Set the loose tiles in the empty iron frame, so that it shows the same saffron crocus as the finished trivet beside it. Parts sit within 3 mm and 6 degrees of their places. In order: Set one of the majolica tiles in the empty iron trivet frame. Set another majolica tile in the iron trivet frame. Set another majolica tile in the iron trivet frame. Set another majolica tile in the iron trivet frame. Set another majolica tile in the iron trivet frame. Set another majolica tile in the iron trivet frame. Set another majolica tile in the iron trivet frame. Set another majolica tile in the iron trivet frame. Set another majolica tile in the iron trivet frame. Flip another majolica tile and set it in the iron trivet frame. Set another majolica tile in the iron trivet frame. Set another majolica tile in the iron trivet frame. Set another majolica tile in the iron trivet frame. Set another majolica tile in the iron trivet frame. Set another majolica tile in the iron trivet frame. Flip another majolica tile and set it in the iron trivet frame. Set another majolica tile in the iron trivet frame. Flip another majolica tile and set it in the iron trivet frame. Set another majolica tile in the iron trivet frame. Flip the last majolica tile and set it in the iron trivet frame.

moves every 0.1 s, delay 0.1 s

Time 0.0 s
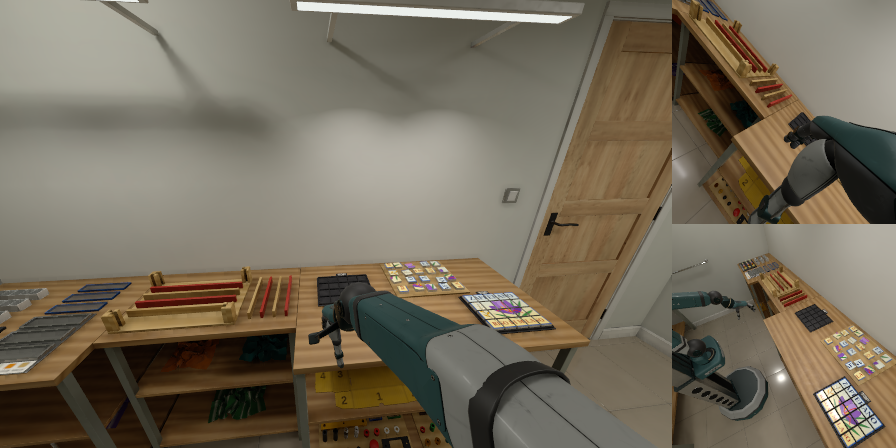C522 R499621361499600500470500595096t515488623i521606624m504606625e538542254 E482521

hold
R500498500
R500493500e500493500
R500485500e500484500
R500479500e500479500
R500475500e500479499
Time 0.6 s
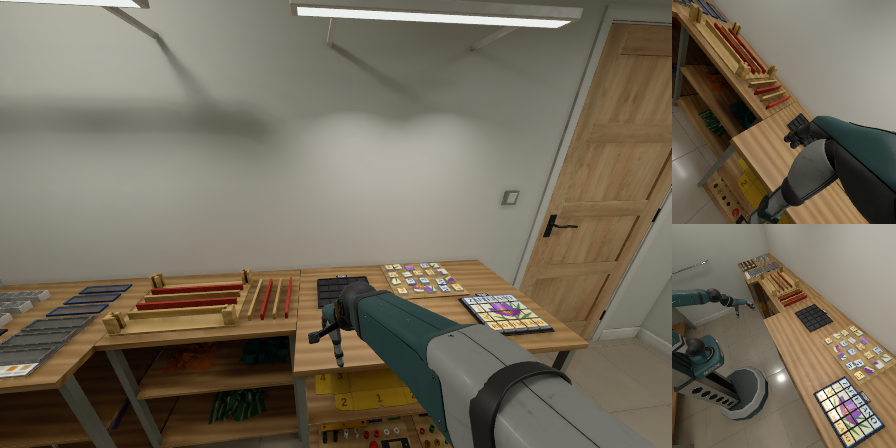C522 R499620361499600500470500595096t515488623i521606624m504606625e538543254 E482521

R500475500e500479499
R500476500e500479499
R500478500e500479500
R500479500e500479500
R500480500e500479500
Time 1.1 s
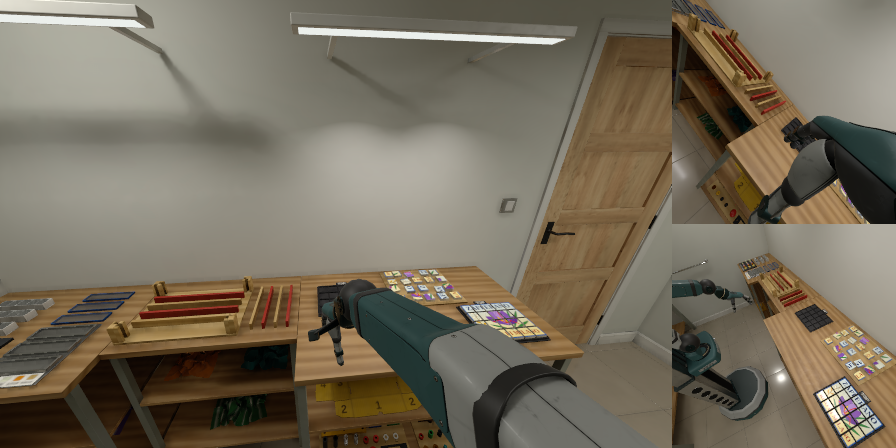C522 R499619361499600500470500595096t515488623i521606624m504606625e538543254 E482521

R500480500e500479500
R500480500e500479500
R500479500e500479500
R501480500e500479500
R501484500e499479501
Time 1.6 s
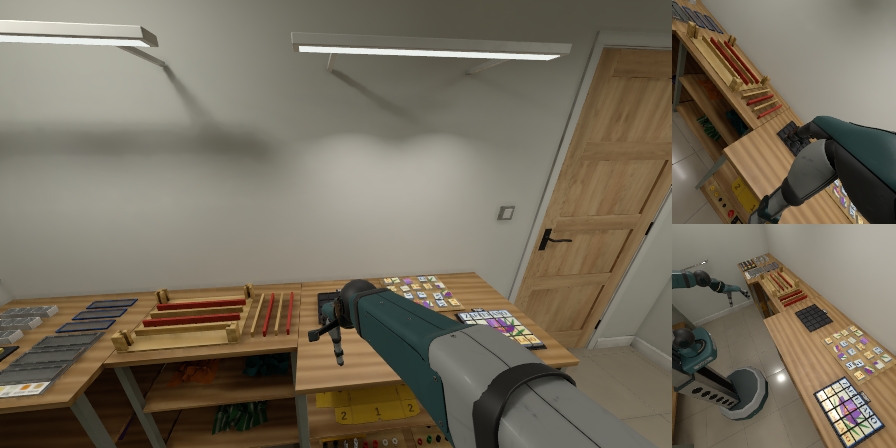C522 R499619361499600500470500595096t515488623i521606624m504606625e538543254 E482521

R500491500e499483502
hold
hold
R500499500
hold
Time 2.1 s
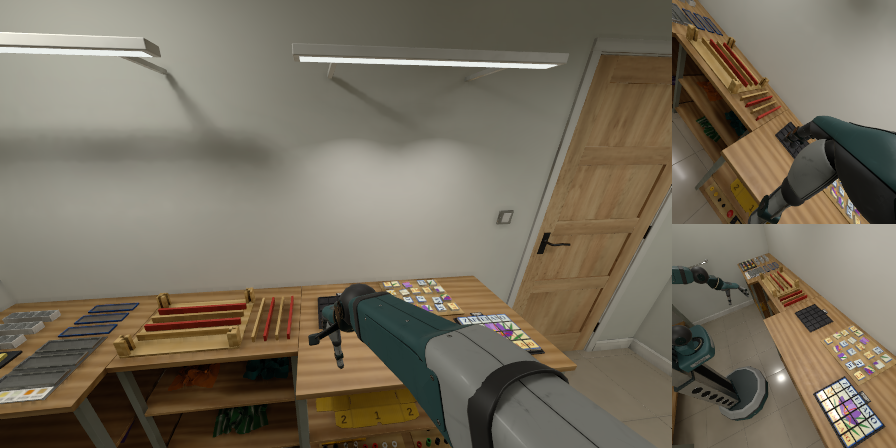C522 R499621361499600500470500595096t515488623i521606624m504606625e538542254 E482521

hold
E502507
E509529
E520560
E529588
E532599
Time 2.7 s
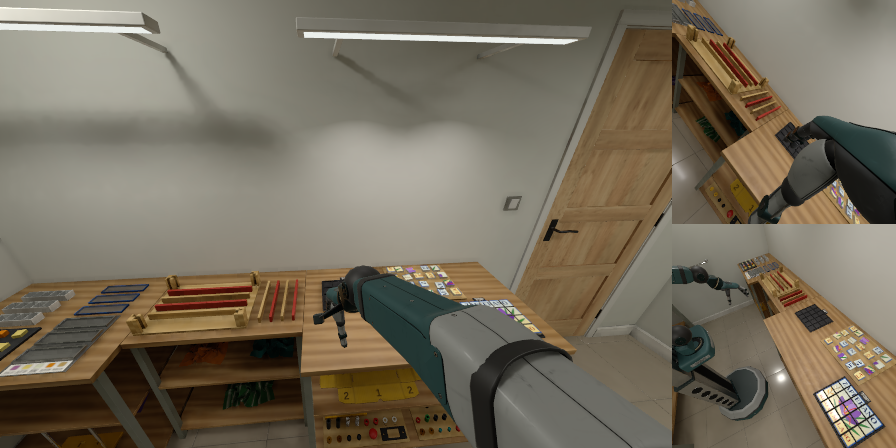C527 R503619361499600500473500596096t515488623i521606624m504606625e538540253 E484527

E529589
E519560
hold
hold
hold
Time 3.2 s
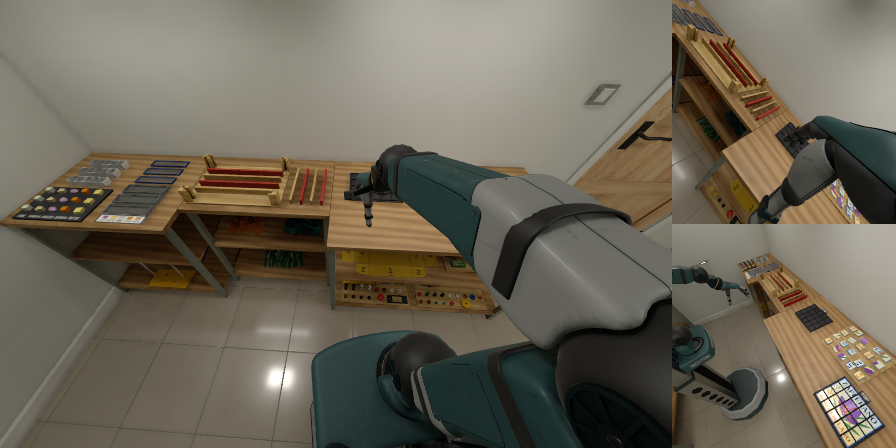C551 R520611364499600500486500599096t515488623i521606624m504606625e541532252 E492550

hold
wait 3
B500500496
B500500489
B500500479
R501500500 B500500470
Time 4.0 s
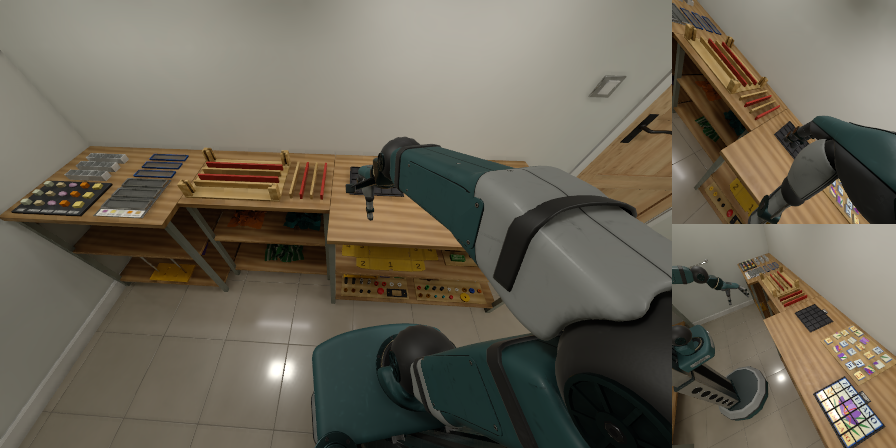C551 R521611364499600500486500599096t515488623i521606624m504606625e541532252 E492551

B500500461
B500500453
B500500446
B500500440
R501500500 B500500434
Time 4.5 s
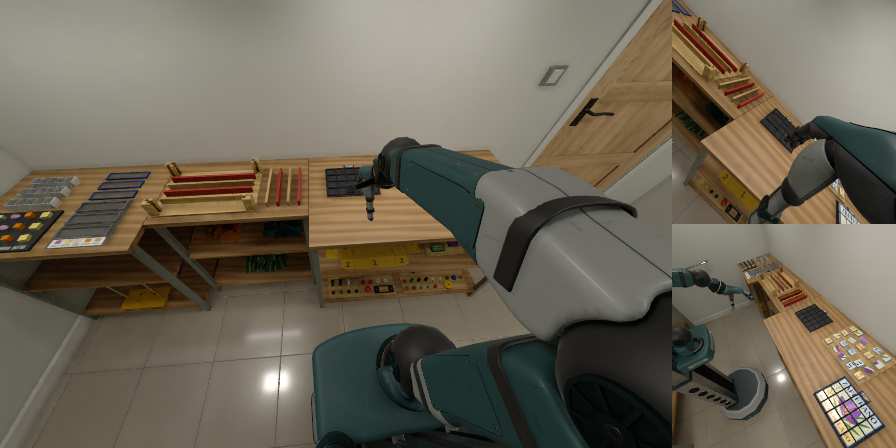C551 R521611364499600500486500599096t515488623i521606624m504606625e541532252 E492551

B500500428
B500500424
B500500421
B500500419
B500500417
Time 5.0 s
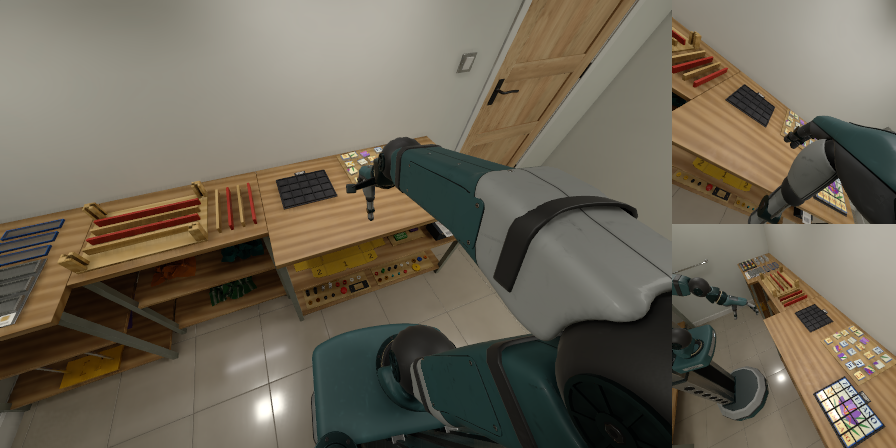C551 R521611364500600500486500599096t515488623i521606624m504606625e541532252 E492551

B500500416
B500500417
B500500419
B500500422
B500500425
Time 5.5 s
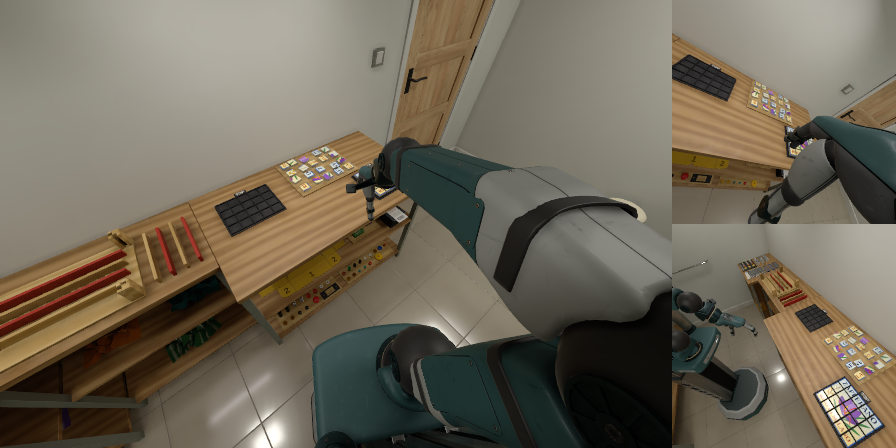C551 R521611364499600500486500599096t515488623i521606624m504606625e541532252 E492551

B500500430
B500500435
B500500441
B500500448
B500500456
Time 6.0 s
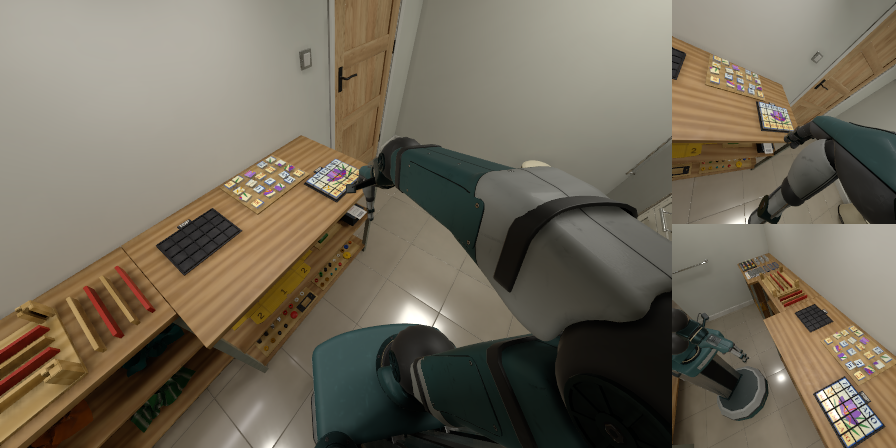C551 R521611364499600500486500599096t515488623i521606624m504606625e541532252 E492551

R500500500 B500500464
B500500473
B500500482
R500500500 B500500491
R499500500 B503500498
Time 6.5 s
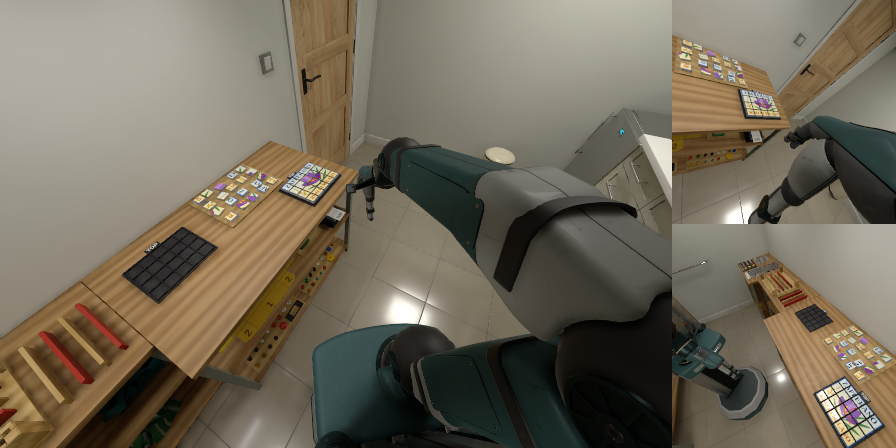C551 R521611364499600500486500599096t515488623i521606624m504606625e541532252 E492551

B512500501
B525500501
R500501503 B538500501
B548500501
B555500501
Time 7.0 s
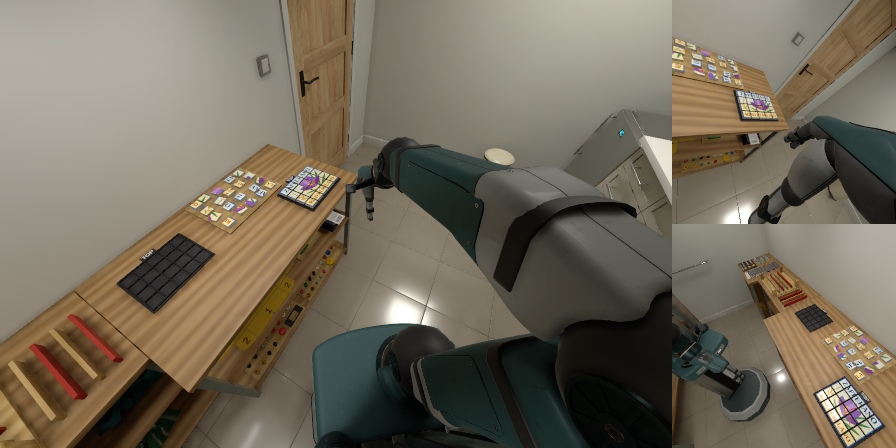C551 R521611364499600500486500599096t515488623i521606624m504606625e541532253 E492551

B561500501
B565500501
B566500501
B563500500
B558500500
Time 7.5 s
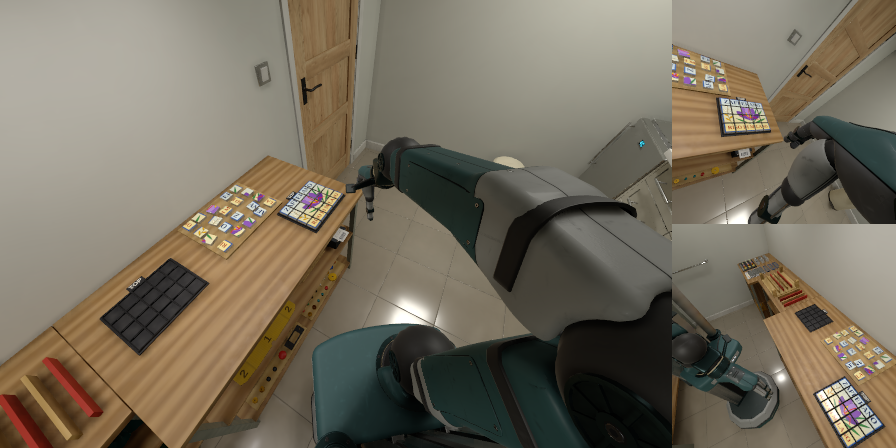C551 R521611364499600500486500599096t515488623i521606624m504606625e541532256 E492551

B552500501
B543500501
B532500500
B520500500
B508500501
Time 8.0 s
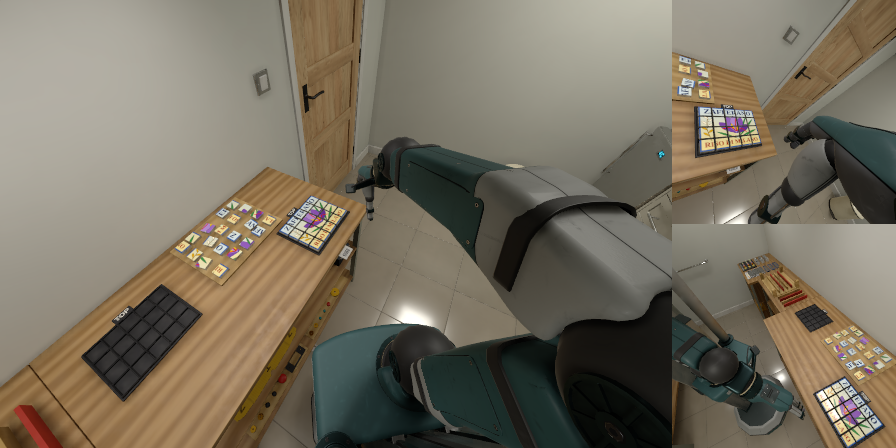C551 R521611364499600500486500599096t515488623i521606624m504606625e542532252 E492551

B501500506
B500500515
B503500527
B505500537
B506500547
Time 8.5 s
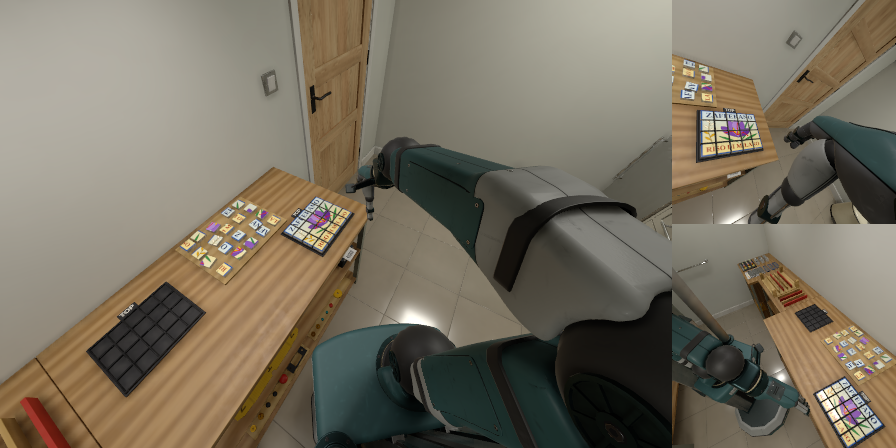C551 R521611364499600500486500599096t515488623i521606624m504606625e541532253 E492551

R499500499 B506500555
B506500562
B507500568
B509501574
B509501578
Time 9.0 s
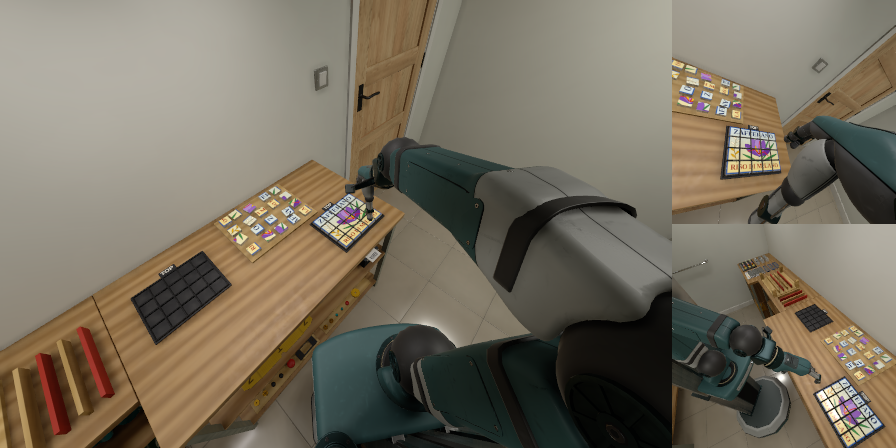C551 R521611364499600500486500599096t515488623i521606624m504606625e541532252 E492551

B509501580
B509501580
B509501580
B509501579
B509501575
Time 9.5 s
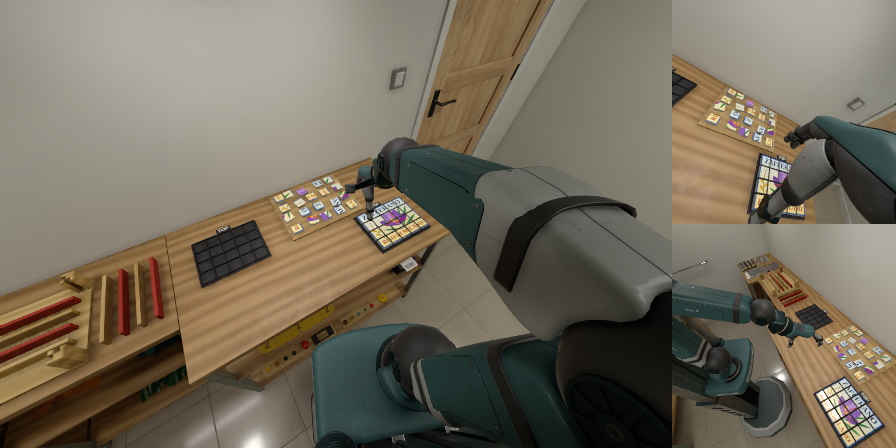C551 R521611364499600500486500599096t515488623i521606624m504606625e541532252 E492551

B508501571
B507501565
B506500557
B506500549
B505500541
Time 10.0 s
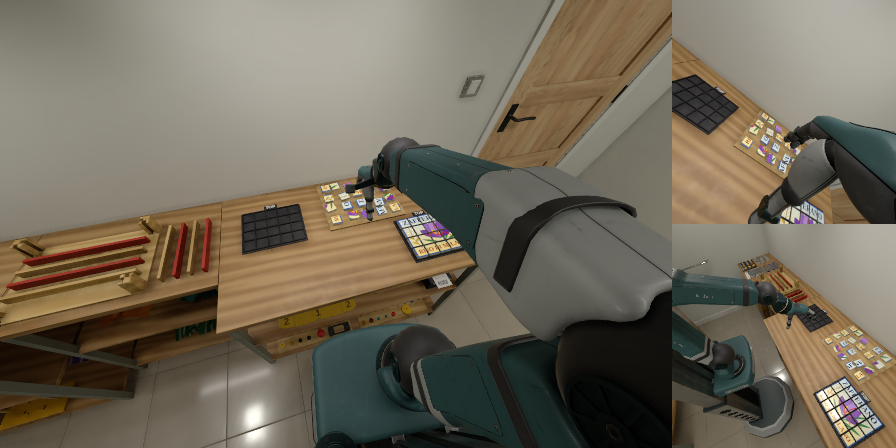C551 R521611364499600500486500599096t515488623i521606624m504606625e541532253 E492551

B503500531
R500500500 B502500520
B501500510
R501500501
hold
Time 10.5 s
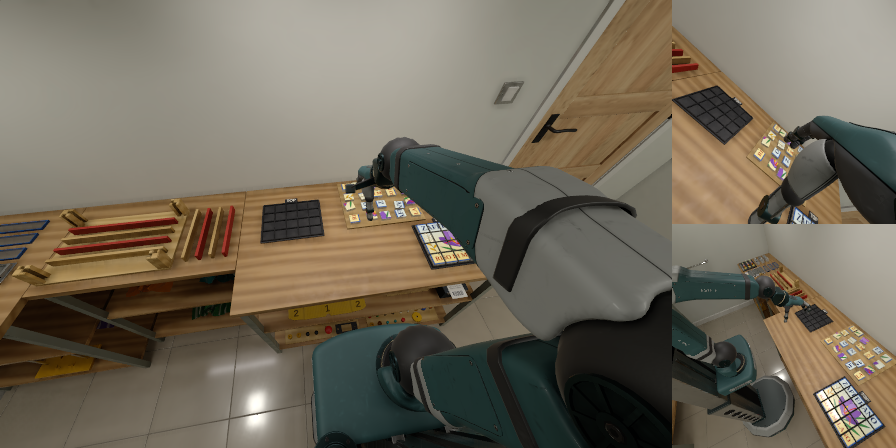C551 R521611364499600500486500599096t515488623i521606624m504606625e541532253 E492551

hold
hold
hold
Rm500497500
Ri498500500m500480498
Ri496500500m500453483
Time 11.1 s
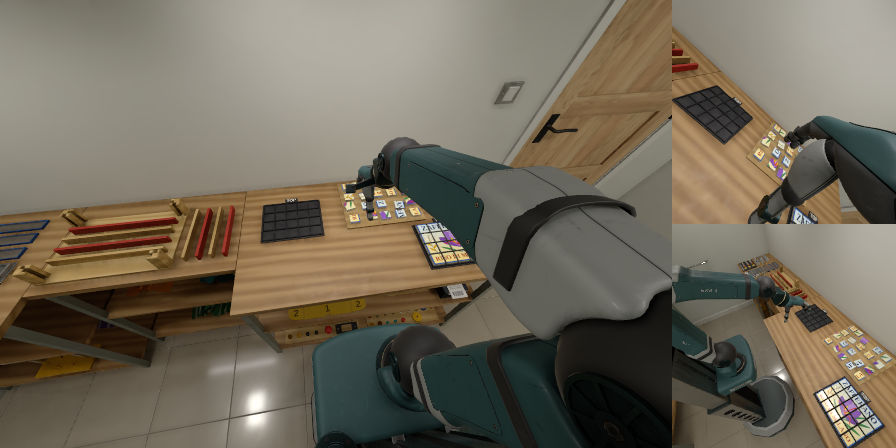C551 R521611364499600500486500599096t515488623i521606624m504606625e541532253 E492551

Ri495500500m502444459
Rm502461454
Ri498500500m502484467
hold
hold
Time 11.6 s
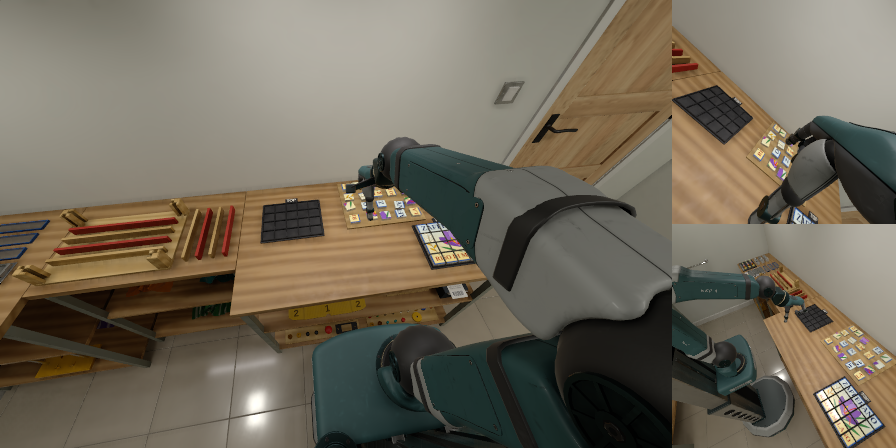C551 R521611364499600500486500599071t515488623i516604624m506544579e541532253 E492551

R500499506499500499500t500502501i499498501
R500498514498499499500t500512501i499489501
R499498528496498497500i500488501
R499498541494497496500t500512501i500488500
R500502555492496495500t500507499i500489500
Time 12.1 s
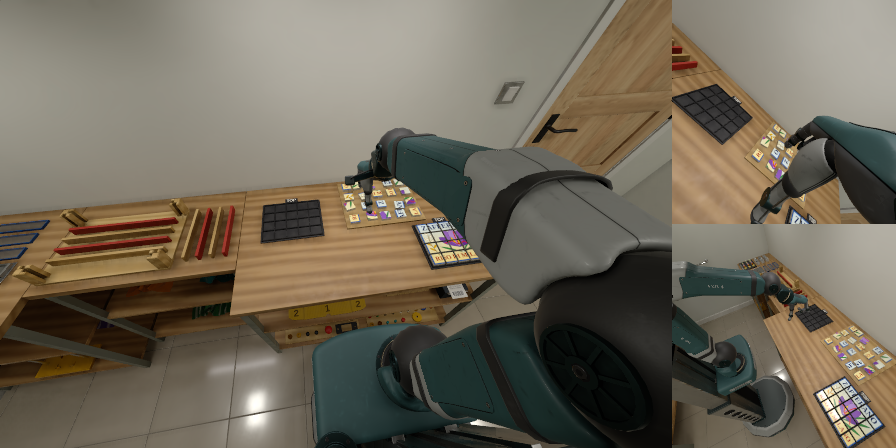C551 R521610370502600497484504599058t515496625i515595626m506543575e540530260 E492551

R500508565490495495500t500506499i500489500
R501518569489495495500t500509499i500495500
R503526568489494495500t500501500
R505535564489494495500t500504500i500495500m500500498
R507543559489494496500t500504500i500498500m500500499
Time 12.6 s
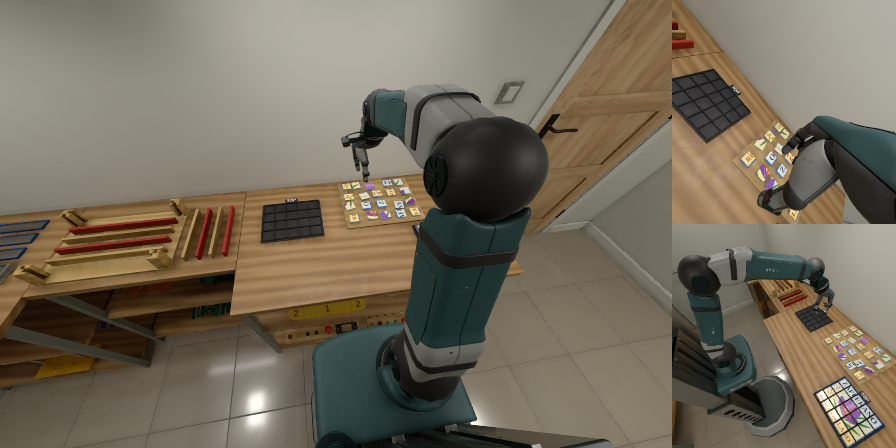C551 R522616402512597478477525594040t515508624i515583625m506543575e535537302 E492551

R508552553489494496500t500503500i500497500
R509558546489493497500t500507500i500494500m500500498
R510561536490493497500t500501500i500499500m500500501
R511561527491494498500t500501500i500502500
R509555518492495499500
